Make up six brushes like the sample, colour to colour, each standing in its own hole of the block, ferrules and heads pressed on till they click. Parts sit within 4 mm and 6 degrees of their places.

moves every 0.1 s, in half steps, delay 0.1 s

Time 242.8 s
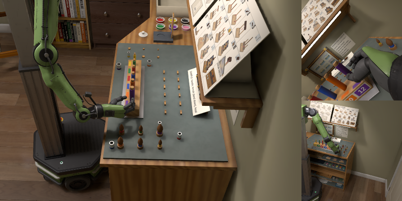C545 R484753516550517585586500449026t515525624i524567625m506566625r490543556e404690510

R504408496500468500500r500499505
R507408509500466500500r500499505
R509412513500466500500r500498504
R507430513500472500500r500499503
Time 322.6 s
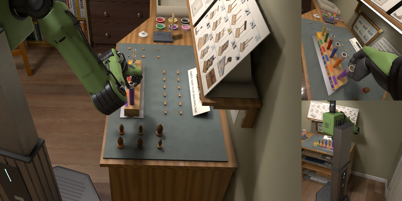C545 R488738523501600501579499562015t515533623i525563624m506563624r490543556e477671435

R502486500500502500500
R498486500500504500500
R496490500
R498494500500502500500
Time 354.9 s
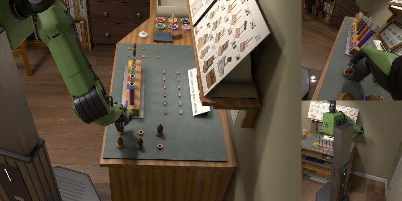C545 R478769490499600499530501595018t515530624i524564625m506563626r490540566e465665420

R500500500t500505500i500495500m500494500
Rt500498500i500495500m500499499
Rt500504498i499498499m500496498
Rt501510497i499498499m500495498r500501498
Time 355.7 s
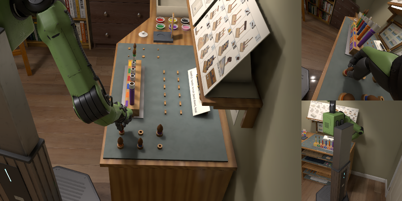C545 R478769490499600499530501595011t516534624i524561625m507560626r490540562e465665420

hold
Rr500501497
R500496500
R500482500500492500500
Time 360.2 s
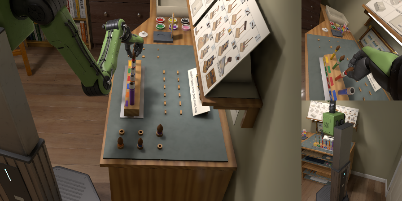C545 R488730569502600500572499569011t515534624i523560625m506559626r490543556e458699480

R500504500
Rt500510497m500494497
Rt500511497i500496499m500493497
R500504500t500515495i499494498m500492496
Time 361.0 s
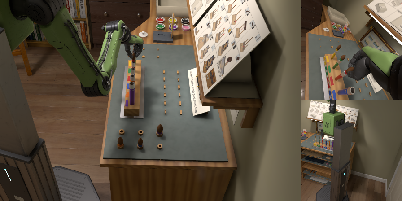C545 R488731568504600499569498573009t515535623i524559625m505559625r490543556e457700479

R496530496496492500500t502526489r500500499
R505534490503514508500t504526489i497487495m500485493
R511534487507528515500
R511534487504528516500
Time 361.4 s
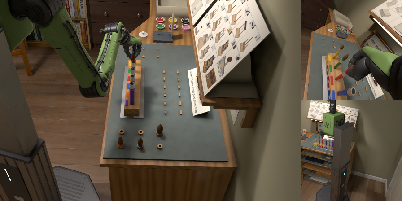C545 R487732569505600501568496574009t515536623i524560625m505560625r490543556e457700478

R505534490497508506500
R498528498490484495500
R494528501485472489500
R494528503485474491500
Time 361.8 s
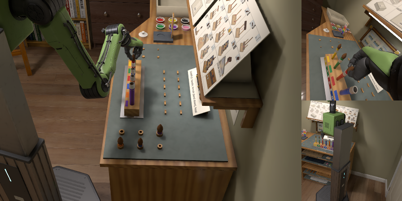C545 R487733568504600501568496574009t515536623i524560625m506560625r490543556e456700478

R500528498494494499500
R507526493501514508500
R509516491501518510500
R509504495497512506500
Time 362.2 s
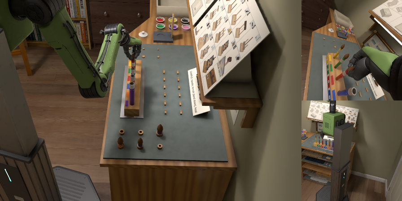C545 R487733569505600501566496575009t515536623i524560625m506560625r490543556e456700478

R506494499498506502500
R504484500498504502500
R502484500t503524491i498488496m500486494
R500490500500502500500t502518493i498491497m500489495
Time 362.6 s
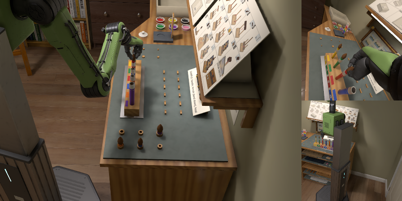C545 R488731568503600499570498572009t515536623i524560625m506560626r490543556e457700480

hold
hold
hold
hold
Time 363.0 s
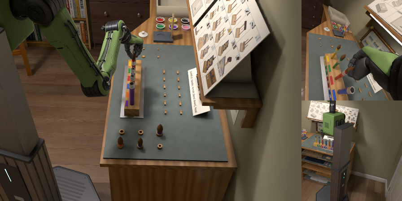C545 R488731568503600499570498571010t516536623i524561625m506560626r490543556e458700480

hold
R498500502
hold
hold
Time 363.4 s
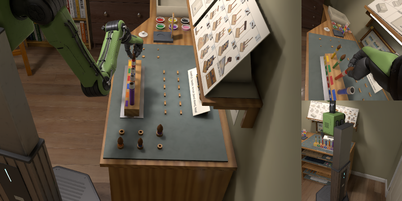C545 R488731568503600499570498571010t516536623i524561625m506560626r490543556e457700480

hold
R500504500
R500508500500498500500t500514495i499493498m500491496
R498510500t500505499i500498500m500497499
R498508500t500499500i500501500m500501500
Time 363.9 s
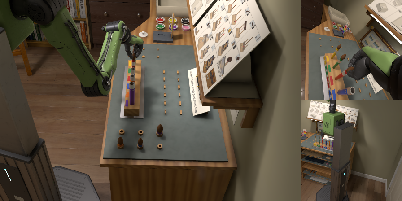C545 R488732568503600499570498572010t516535624i524561625m506560626r490543556e457700480

Rt500498500i500502500m500502500
R500496500t500497500i500503500m500503500
R500470500500500498500t500496500i500504500m500504500
R507446495501500494500t500496500i500504500m500505500r500499503
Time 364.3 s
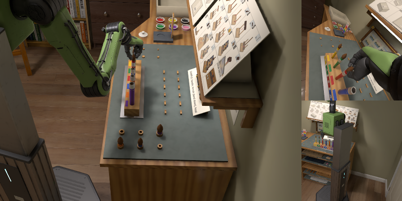C545 R488732568503600499570498572016t515532624i524564625m506563626r490543556e458700480

R525448466503496484500t500492500i500507500m500508499r500498506
R544470436506490474500i500505500m500506499r500497507
R548504414508482475500r500498506
R543532406506476480500r500499504
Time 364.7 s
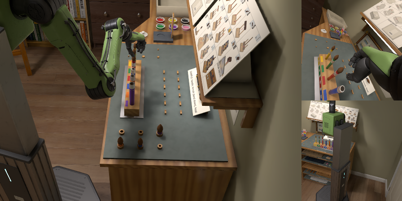C545 R494723560517599503565487575031t515524624i524570625m506571625r490540562e468692463

R539550405503472486500r500500503
R534556411499468494500
R530558412496466502500
R526558412491466507500
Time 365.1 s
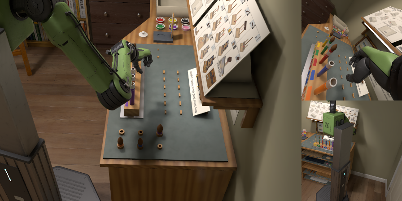C545 R502734540524597508546481587032t515523624i524571625m506571625r490540566e483670442

R523558408489464511500
R517554407489464513500
R513550405489466515500
R509544402489466515500
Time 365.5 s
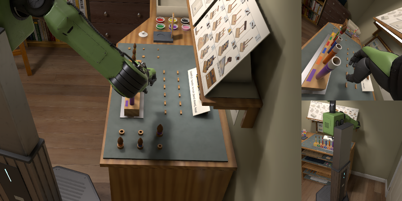C545 R506746521514599506524491597032t515523624i524571625m506571625r490540566e492652438

R507538398491466513500
R504530394491468513500
R500524392493470511500
R496518391495474510500
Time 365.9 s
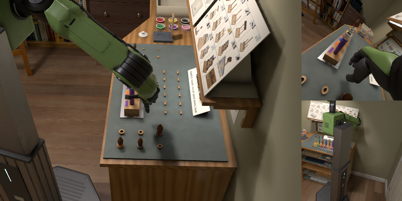C545 R507753499504600501501499600032t515523624i524571625m506571625r490540566e494644436

R488518392497480508500
R479518398497486506500
R476522417
R475522443500502500500
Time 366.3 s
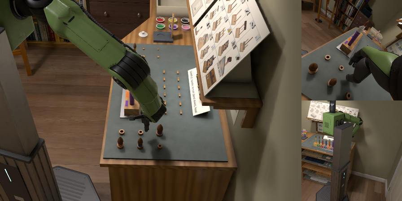C545 R504757479499600500488500599032t515523624i524571625m506571625r490540566e491644432

R479518470
R487510487500506498500
R494504497
hold
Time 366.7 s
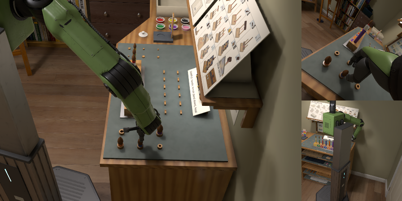C545 R500761471499600501490499599032t515523624i524571625m506571625r490540566e486647427

hold
hold
R500508500500508500500
R498516502498518502500
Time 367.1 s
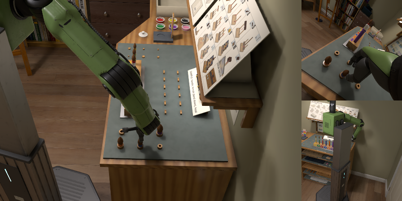C545 R500762471500600500493500600032t515523624i524571625m506571625r490540566e485648426

R498520502498522502500
R500520502498522500500
R500522500498522500500
R500522500500520500500t500502500i500498500m500497500
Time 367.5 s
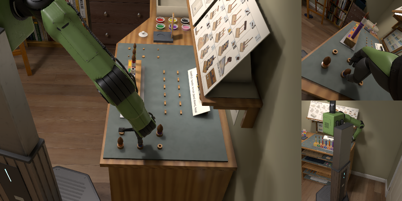C545 R500766471499600499509501600032t515523624i524571625m506571625r490540566e481652424

R500518500500516498500t500503500m500498500
R500514500500512500500t500502500i500498500m500498500
R498508502500508500500t500503500i499498500m500499500
Rt500498500i499500500m500501500
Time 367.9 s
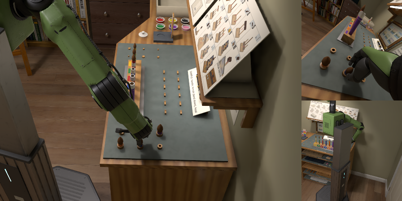C545 R500769471499600499518501598027t515526624i524568625m506569625r490540566e477656423

Rt500503500i500498500m500498500
Ri500496500m500496500
Rt500510500i500490500m500489500
Rt500502500i500498500m500499500
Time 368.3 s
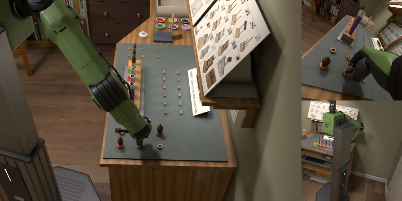C545 R500769471499600499518501598018t515530624i523563625m506564625r490540566e477656423

Ri500498500m500498500
Rt500501499i500498499m500498499
Rt500507499i500495499m500495499r500500498
Rt501512497i499493498m500494498r500500497
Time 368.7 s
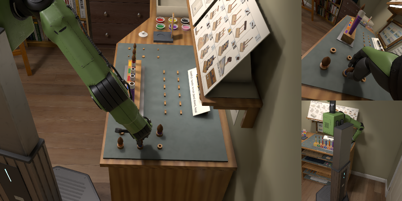C545 R500769471499600499518501598015t515531624i524561625m506562625r490540565e477656423

Rt501512497m499494498r500500497
Rm499494498r500500497
Rr500500497
Rr500500497
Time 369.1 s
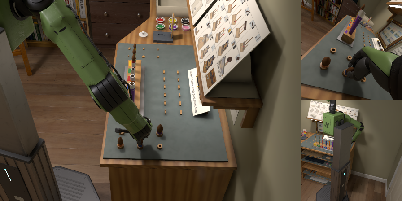C545 R500769471499600499518501598013t515532624i523560625m506561625r490540562e477656423

Rr500501497
hold
R500498500500498500500r500501498
R500488500500490500500
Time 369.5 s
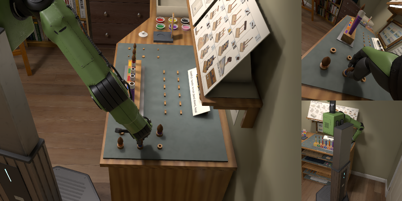C545 R500769471499600499518501598013t515532624i523560625m506561625r490541558e478656423

R500478500500482500500r500501498
R500474504500478500500
R501474514500480500500
R506474545498490500500
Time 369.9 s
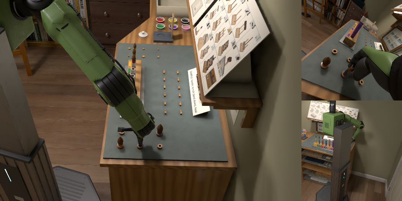C545 R500764472499600499504501600013t515532624i523560625m506561625r490542556e483650425

R511472579498502498500
R513474600498514496500
R510474605499524494500
R508472603501528492500
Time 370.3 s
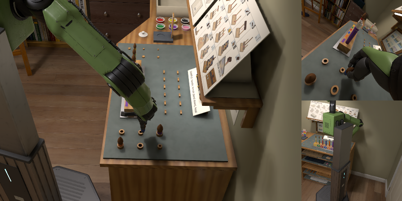C545 R503759491501600497512503599013t515532624i523560625m506561625r490542556e489648431

R509466599503530490500
R507460597505532488500
R505456595507534489500
R504452589509536489500
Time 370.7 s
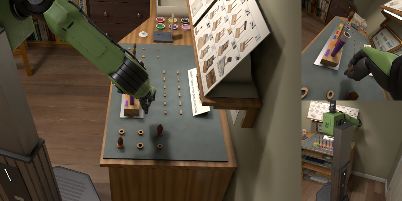C545 R505750511508600499534498594013t515532624i523560625m506561625r490542556e491652436

R500448584509536487500
R494444582509534489500
R489442579509534491500
R479440578509536493500
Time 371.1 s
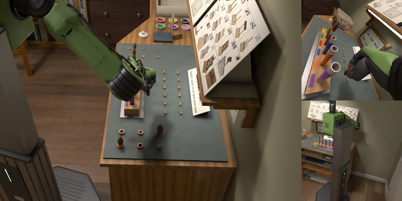C545 R505740526515599502554490584013t515532624i523560625m506561625r490542556e488660438

R469438577506536499500
R459438576504534504500
R453444574499530510500
R447458569499524516500
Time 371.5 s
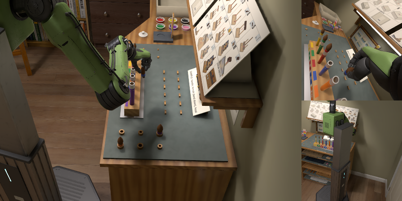C545 R498728543515599502573488567013t515532624i523560625m506561625r490542556e477680448

R448472561498518520500
R464496541497510516500
R482514518497502510500
R494518503500498504500t500511497r500501499
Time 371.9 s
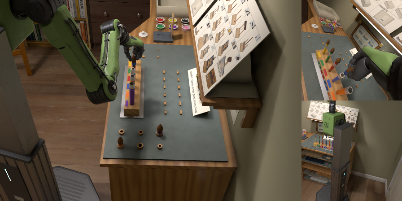C545 R488724554503600499581498559013t515532624i523560625m506561625r490542556e465695467

R498512498
R500506498500498500500
hold
hold
